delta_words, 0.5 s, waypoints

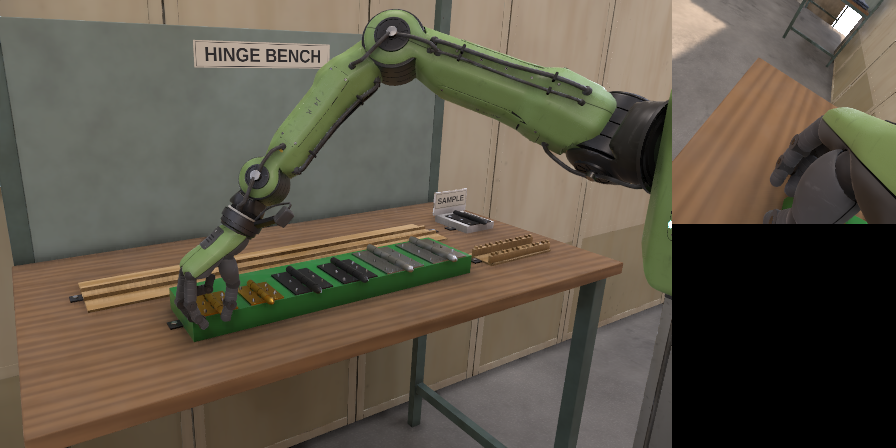R -183 381 747, 5 100 0, -89 5 -45, 21, tips 15 29 125, 24 65 125, 6 64 125, -10 40 66. Base. Camera 431, 1 29 96, 100 -2 0

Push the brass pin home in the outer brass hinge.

R right 16 away 3 tipnear 2 ccw 1 tipleft 2 close 1t499500499i500500500m500500500r500500500 B500500500
